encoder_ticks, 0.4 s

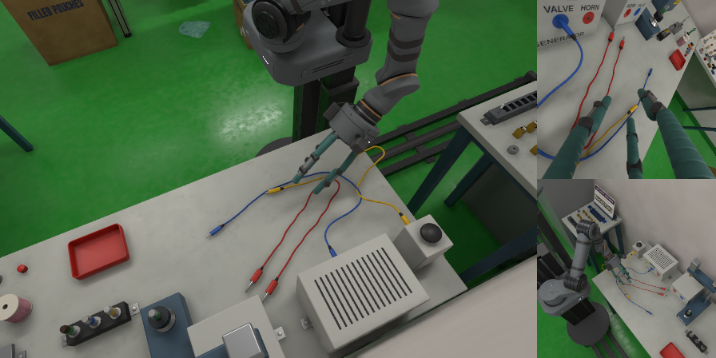R joints -64 -56 45 128 134 -58 97, 193 422 98, 72 10 -69, 68 9 73, 60. Torso joints 823. Base. Camera 425 791 815, -18 -49 -86, -92 40 -4
1319,1406,2563,3499,3575,1388,3151,60,823,0,0,2048

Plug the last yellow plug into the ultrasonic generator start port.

1321,1480,2573,3471,3657,1369,3144,66,823,0,0,2048
